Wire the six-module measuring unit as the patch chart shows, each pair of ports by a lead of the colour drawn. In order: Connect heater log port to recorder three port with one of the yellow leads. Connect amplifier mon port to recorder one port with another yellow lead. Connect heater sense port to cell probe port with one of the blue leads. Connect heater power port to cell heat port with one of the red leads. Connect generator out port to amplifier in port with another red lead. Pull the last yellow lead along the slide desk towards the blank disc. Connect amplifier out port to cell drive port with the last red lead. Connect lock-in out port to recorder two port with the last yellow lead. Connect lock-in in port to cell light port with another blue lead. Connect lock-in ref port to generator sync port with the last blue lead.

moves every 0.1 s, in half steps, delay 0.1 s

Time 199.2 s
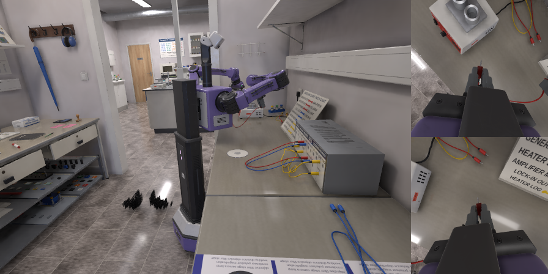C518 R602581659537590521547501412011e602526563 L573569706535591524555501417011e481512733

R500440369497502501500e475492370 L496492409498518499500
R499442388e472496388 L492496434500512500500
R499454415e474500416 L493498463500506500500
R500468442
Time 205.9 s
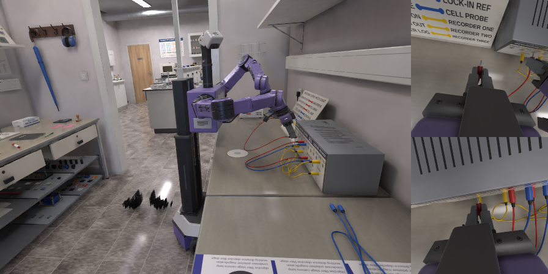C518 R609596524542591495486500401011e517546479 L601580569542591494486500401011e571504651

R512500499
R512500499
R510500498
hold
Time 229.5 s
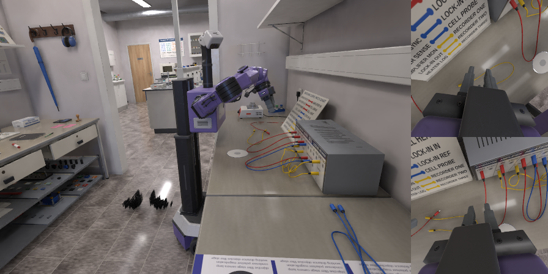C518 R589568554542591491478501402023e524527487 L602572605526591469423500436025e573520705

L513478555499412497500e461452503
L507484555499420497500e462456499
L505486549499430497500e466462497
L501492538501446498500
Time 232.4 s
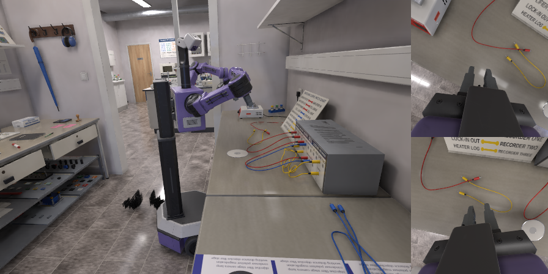C518 R575568616541591512528501404023e551527526 L558568679541591512527500404025e481510736

B553503553
B542502544
B527501527
B511500508
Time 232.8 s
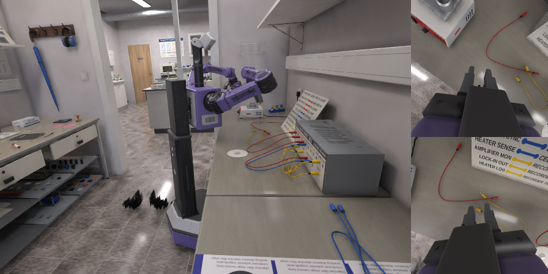C518 R591568635539591517539500408023e575527541 L567569696539591516538500408025e482510742

R493496492 L495496493 B501500488
B499500466
L501498494 B500500448
R506502496 B500500437
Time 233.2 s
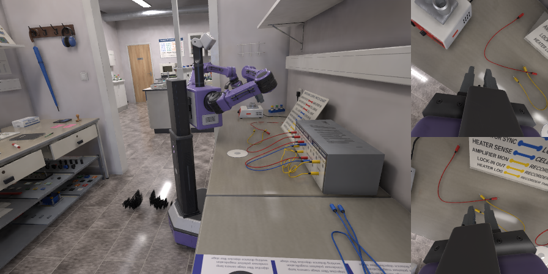C518 R592568628540590514533500406023e573527536 L571568689540590514532500405025e492510742

B500500435
B500500440
B500500453
B500500471
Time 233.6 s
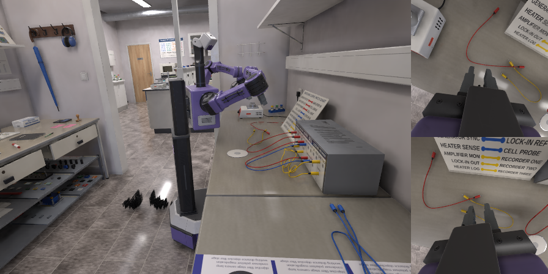C518 R591568610542590508518501402023e560527524 L581568674542591508518500402025e508510739

R500500504
R502500505 L500502504
hold
hold
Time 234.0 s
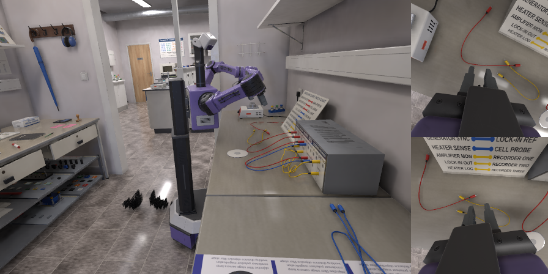C518 R591568607542591507515501401023e555527520 L582568671542591506514500401025e514509738

hold
hold
hold
R499500502
hold
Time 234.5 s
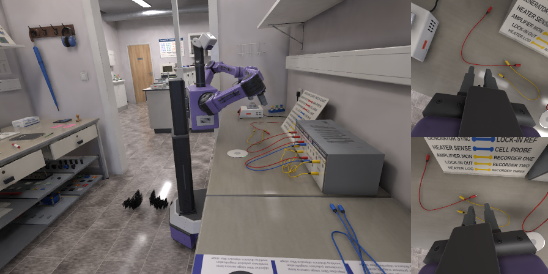C518 R591568607542591507515501401023e555527521 L582568671542591506514500401025e513510738

hold
hold
R504506502500508500500 L513506502500502500500
R506516505500520500500 L528512502500506500500
R513530511500538500500 L555526505500512500500
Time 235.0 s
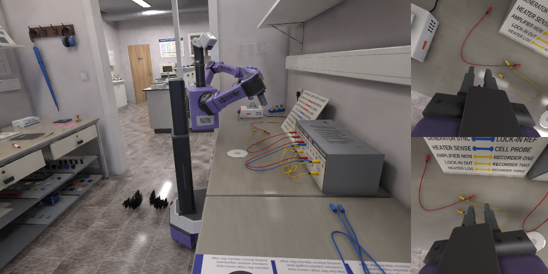C518 R591568607542590506513501401023e555527521 L583569671542591506514500401025e514510738

R517544515500554500500 L581536508500518500500
R522558519500570500500e534464577 L606548512500524500500e562544497
R524568523500582500500e537464594 L625556512500528500500e572554495
R523572525500588500500e537466607 L636562513500530500500e577560489
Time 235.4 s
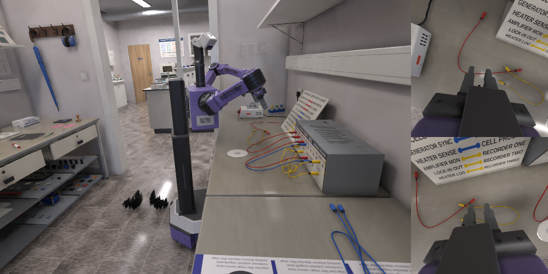C518 R594577610541591490475500403023e560521533 L599576673542591501501500400025e524516737

R523574527500590500500e530468615 L641564513499530497500e576562481
R520572528500590500500e515458623 L641566513499532497500e575564474
R520574528500590500500e501452634 L641564513499532497500e574568467
R518572527501586498500e488452639 L641564513499532497500e577572457
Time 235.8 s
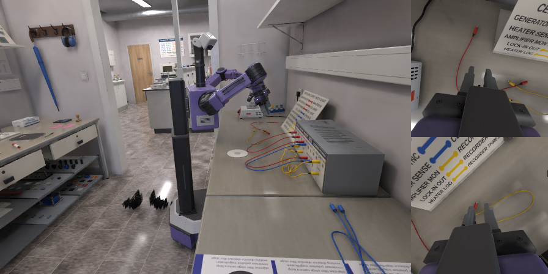C518 R598590615529591470429499429023e564514553 L623587675541591493483500401025e537526733

R517572524501580498500e483466634 L640564515499530497500e575576447
R514566520501564498500e485482613 L630564512499528497500e570576443
R510558516501548498500e490496589 L615562510499526497500e562574437
R506544510503528499500e493502559 L588558507502520496500e550564444
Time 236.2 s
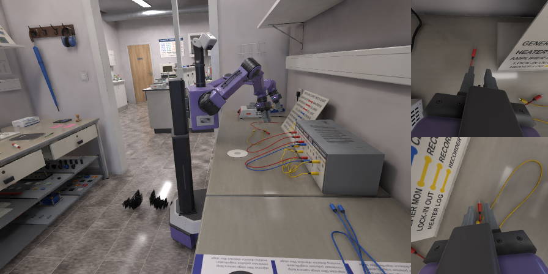C518 R601600618516590461408500461023e562510570 L642596677539591487469499405025e546536726

R502530505e494502535 L564550505502514496500
R500516500 L537538502
R498506499500500500500 L518524500499504497500
R498502499
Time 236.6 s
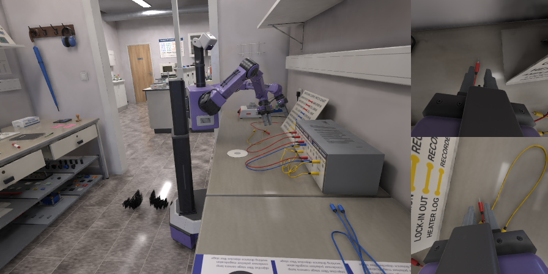C518 R601606619513591460405500469023e561510578 L653605678539591484461500408025e553545718

hold
L500502500
hold
hold
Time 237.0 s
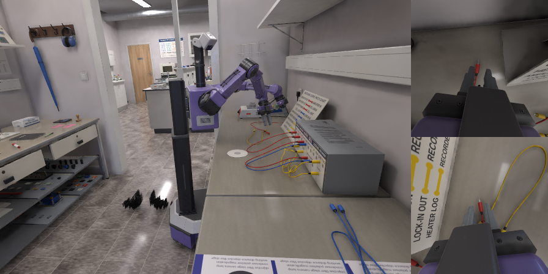C518 R601606619513591460405500469023e561510579 L653606678539591483461500408025e554546717

hold
R500510500 L502510501
R500522500e500504513 L502522501
R500542500e498506526 L504542502500498500500
R501554498500498500500e498508537 L506554501
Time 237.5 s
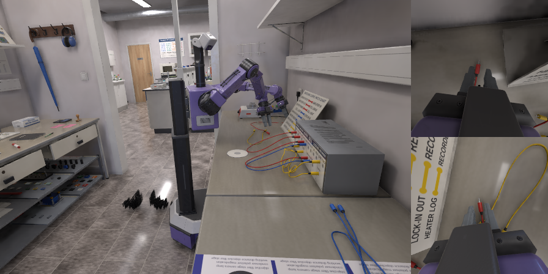C518 R601608619513591460405500469023e561511579 L653608678539591483461500408025e554547717

R501556498e495510542 L505556503
R501550498e493508541 L504550502500498500500
R500538500e491506536 L502538501
R497526501e492504525 L500526500
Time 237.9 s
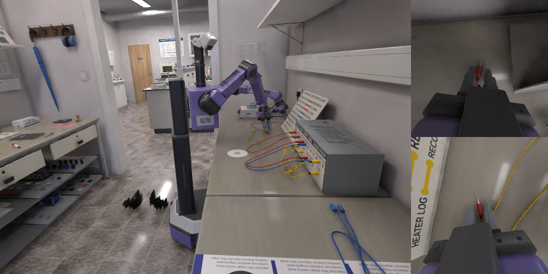C518 R601618619513591460405500468023e560512587 L654617678539591484462500407025e555552716

R500514500e495502515 L500514500
R500506500500500500477 L498506499500500500475
hold
hold
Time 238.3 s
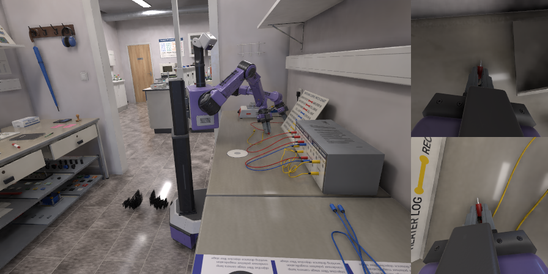C518 R601619619513591460405500468011e559513590 L654619678539591484462500407011e555553715

L500500500
R500498500 L500498500
R500492500 L500492500
R500484500 L500484500
R498468499500496500500 L496466500500498500500
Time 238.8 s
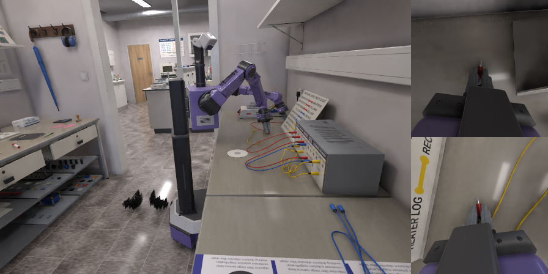C518 R601619619513591460405500468011e559513589 L654619678539591484462500407011e555553715

R497454496500490500500 L487450498
R495438493500478500500 L470430497500494500500
R491424487500464500500e458442464 L451416496500490500500e470440543
R488416483500446500500e449434444 L427402493500484500500e458428555
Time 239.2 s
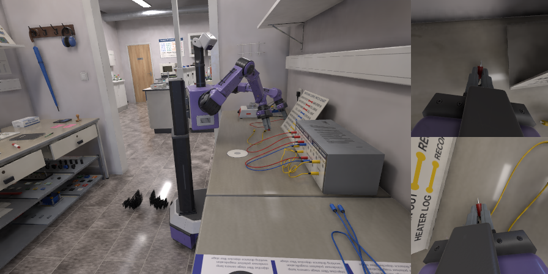C518 R601611618516591461408500461011e557508587 L652610678540591485464500407011e554548718

R485410477500434500500e447434423 L408396493501480503500e447422559
R481410475500424500500e458448390 L392400489501478503500
R480408472500418500500e464460369 L381408488501476503500
R479410474500416500500e468476357 L370426488499474502500
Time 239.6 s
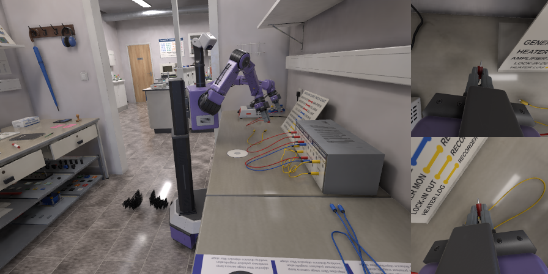C518 R598596615530591471429500429011e548498575 L636594677541590489475500403011e546535727

R480408477500416500500e465490354 L364438487499472502500
R477408478498416499500e465508354 L357448488499470502500
R477410478498418499500e466524356 L355450487501470503500
R479420479498424499500e477540366 L357446488501470503500
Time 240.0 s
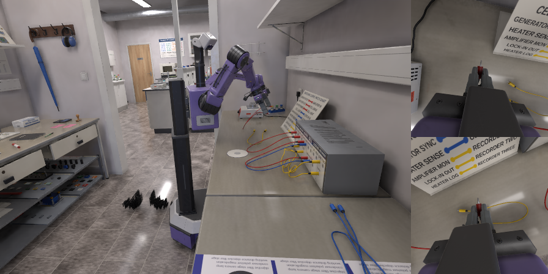C518 R595581611541591489472501404011e543495550 L614583675543590496491500400011e533524735

R483430480500434500500e485550386 L361440488501470503500
R486448487499450502500e495548415 L376438490501472503500
R491464491499466502500e500540442 L393444492501476503500
R495480496498480499500e503524470 L419456494501482503500
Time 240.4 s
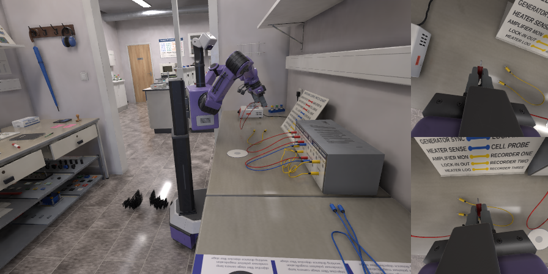C518 R592569607542591504508501400011e539502530 L592573672543590503507500400011e520515738

L445468495501488503500
L469482496
L486492497
L496498500
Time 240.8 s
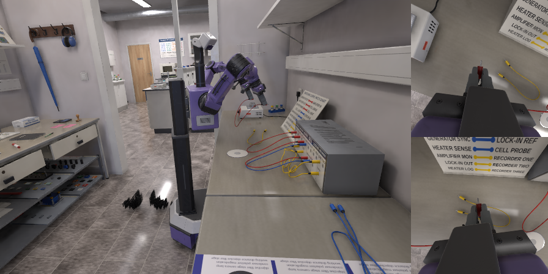C518 R591568607542590506515500401011e540505526 L582568671541591506514500401011e514510738

hold
hold
hold
B499500495
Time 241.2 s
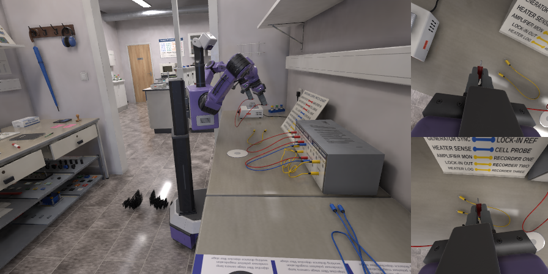C518 R591568607542590506514500401011e540505526 L582568672541591506514500401011e513510738

B495500481
R498500499 B491500462
R495498496 L498498495 B487501446
L496498494501500498500 B485501439
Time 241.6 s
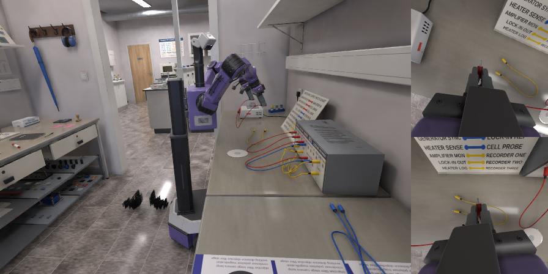C518 R588568600542591503508500400011e533505523 L583568665541591503507500400011e517510736

B486501443
L500500500 B489500457
B494500477
R505502504 B499500489
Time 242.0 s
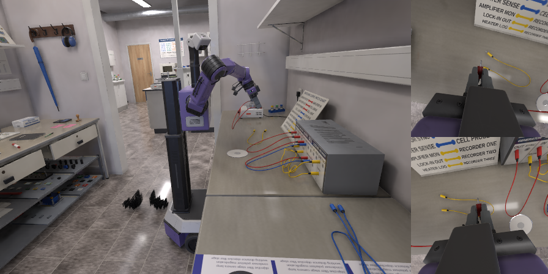C518 R577568583543590497493500400011e511505515 L582568648542591498493501400011e529509728

L502500505 B504500487
L501500503 B508500473
L501500498 B511500457
R500500496 B514499444
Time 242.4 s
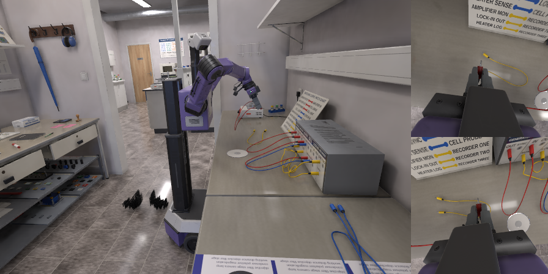C518 R577568578542590495488500401011e507505514 L585568643542591495487500401011e534510726

R500500496502502501500 B516499435
R499500497 B518499428
L501500498 B519499423
B520499419
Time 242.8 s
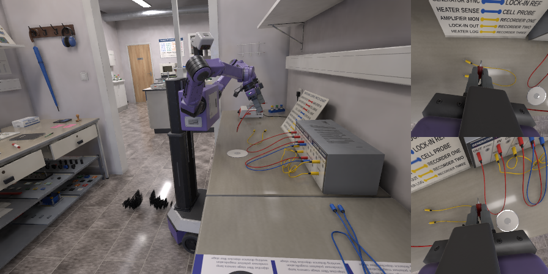C518 R573568558540591487469500405011e493505508 L593568620540591487469500405011e557509712

B520498418
B519499421
B518499426
B516499435
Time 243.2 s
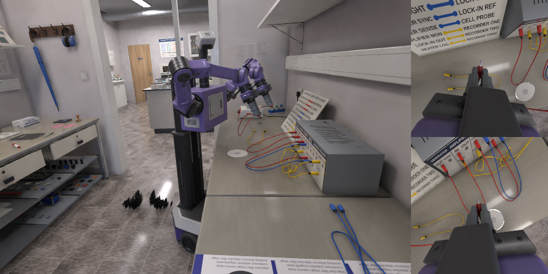C518 R562568533536591478446501416011e470505505 L597568588536591478447501415011e588509683

B514499443
B511499455
B508500468
L500498504 B505500483
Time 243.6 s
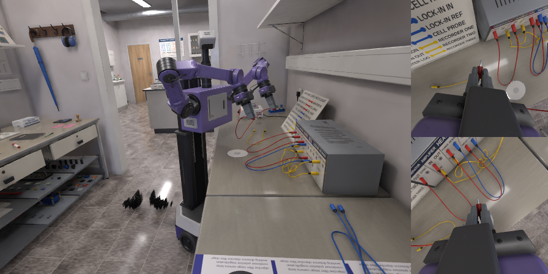C518 R554568521533591473435501424011e459505505 L596568570532591473436501424011e599509666

R501498503
R503498504
L501500503
R501500503500498500500
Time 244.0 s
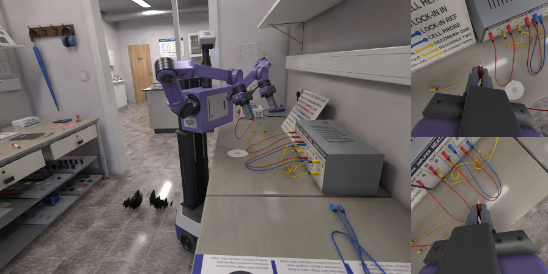C518 R554568520532591473435500424011e458505505 L596568570532591473435500424011e600509665

hold
hold
hold
hold
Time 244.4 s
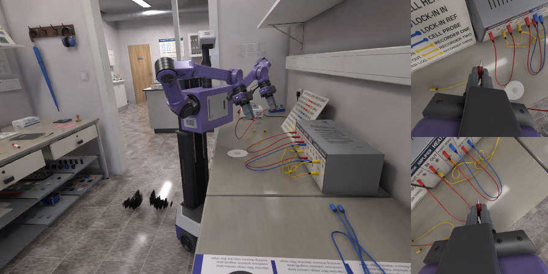C518 R554568520533591473435500424011e459505505 L596568570532591473435500424011e600510665

hold
R512504490500496500500 L500504487500494500500
R526510479498490499500 L498510468500486500500
R549522459498480499500 L498520437500474500500
R571532441498472499500e542538465 L498530408499464502500
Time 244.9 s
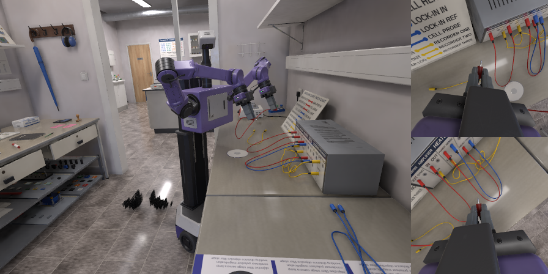C518 R555568520533591473437500423011e460506505 L596568568533591474437500422011e600508663

R593542423499464497500e555554456 L496540380498452499500e462468341
R610548411498458495500e563564453 L496544362498444499500e448482319
R621550403498454495500e570570456 L495546364498444499500e440500322
R621554403496452494500e574574463 L494540377498448499500e441516342
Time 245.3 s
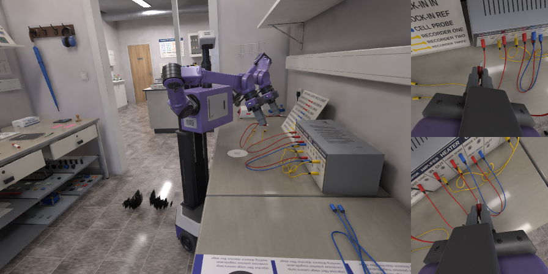C518 R569574509538590480452500412011e468513498 L596574551538591483458501409011e594502639

R613556411498454495500e577574471 L495532406498460499500
R602560423498460495500e573572478 L497520434498472499500
R585564439498470495500 L498510463
R568564457498480495500 L499504484497494501500
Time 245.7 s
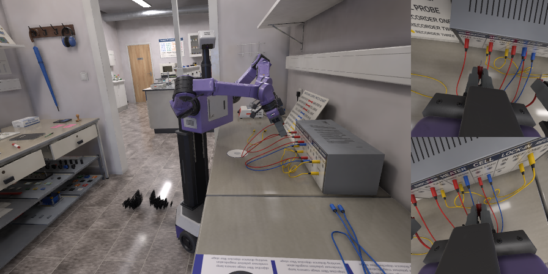C518 R588584493543590490477500403011e481525493 L595580533542591494483501401011e585506616

R546556474497488496500
R532542489
R522526495
R519514498
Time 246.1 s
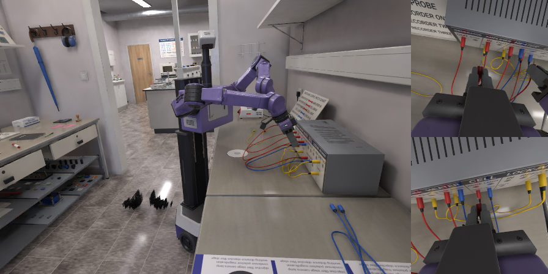C518 R598594488546589493486500401011e490533493 L595580531541591494486500401011e585506614

R514506498
R513502500
R510500498
hold
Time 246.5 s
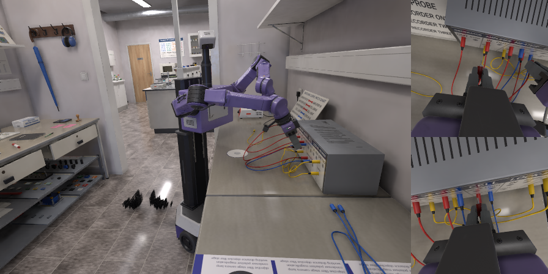C518 R601596487546589493486500401011e492533493 L595580531541591494486500401011e585506614

hold
R502498501
hold
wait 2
R505500498501500498500
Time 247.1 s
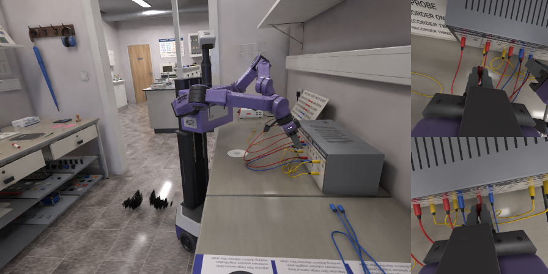C518 R602595487546589493486500401011e493533493 L595580531541591494486500401011e585506614

R512500499
R516500499
R516500499
R514500498
